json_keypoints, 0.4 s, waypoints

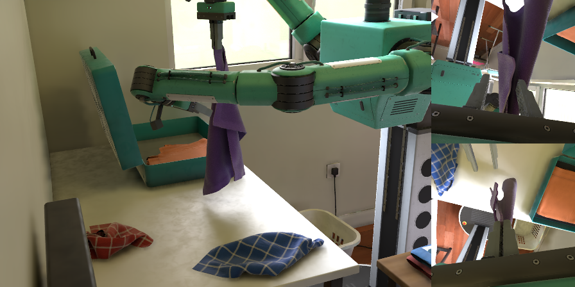R 528 -106 1271, 0 0 -100, 42 -91 1, 2. L 605 -39 1101, -80 -30 -52, 36 -93 0, 42. Base. Camera 1011 1218 1460, -31 -89 -33, -94 35 -4
{"right": {"points": [527.3, -105.2, 1391.4, 523.1, -95.6, 1271.3, 532.5, -116.0, 1271.4]}, "left": {"points": [700.7, -2.1, 1163.6, 616.3, -67.4, 1100.7, 594.1, -9.7, 1100.9]}, "base": [0.0, 0.0, 0.000]}

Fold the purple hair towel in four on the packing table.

{"right": {"points": [527.3, -105.5, 1391.5, 523.6, -96.8, 1271.5, 531.9, -115.1, 1271.6]}, "left": {"points": [700.7, -2.4, 1163.8, 616.2, -67.6, 1100.7, 594.1, -9.9, 1101.0]}}
